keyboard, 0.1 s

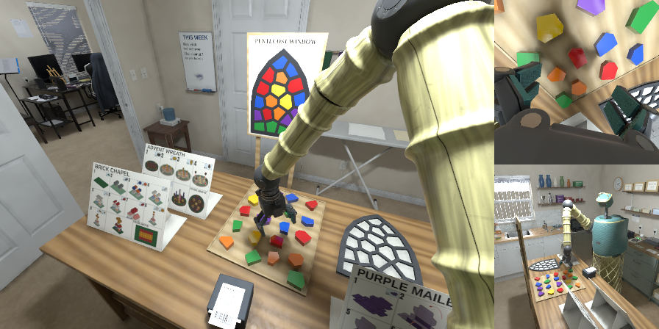R 112 615 512, 21 98 -2, 93 -20 30, 112. Base. Head 0 33. Camera 1627, 0 55 83, 100 0 0

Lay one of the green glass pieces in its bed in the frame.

> a13 f13 s6 q1 j2
